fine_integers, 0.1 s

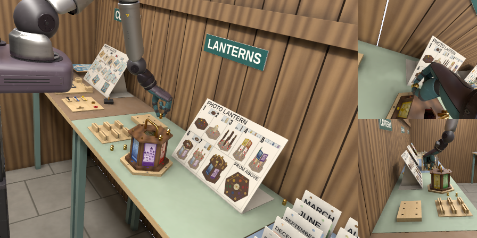R 548 83 183, 5 -3 -100, 93 -36 6, 1, tips 14 34 124, 17 57 125, 7 44 68, -9 40 60, -20 37 56. Base. Camera -32 -948 646, 51 78 -37, 86 -48 16
54777,8341,18327,25486,17400,436,111,1450,3427,12404,1656,5704,12522,664,4373,6759,-945,3964,5996,-1994,3743,5638,0,0,0

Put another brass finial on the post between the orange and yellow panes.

52767,5234,19973,25825,16823,275,0,1621,4673,12020,1760,4583,12089,659,4370,6743,-964,3977,5935,-1927,3734,5671,-1,-7,0
